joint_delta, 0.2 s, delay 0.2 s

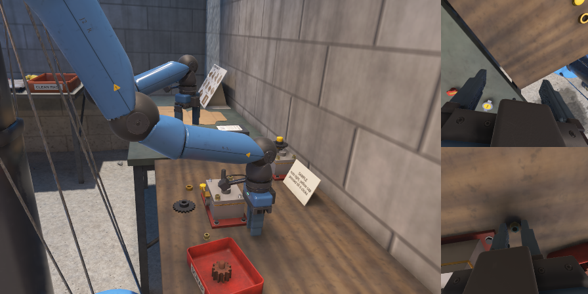R joints -11 18 59 0 -76 11, 520 -130 20, 0 0 -100, 0 -100 0, 24. L joints 23 -1 111 0 -109 -67, 395 347 171, 0 0 -100, -70 -71 0, 94. Torso joints 823. Base. Camera 257 -781 517, 22 91 -36, 97 -22 4

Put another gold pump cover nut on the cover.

R500503487500511500476 B500500500
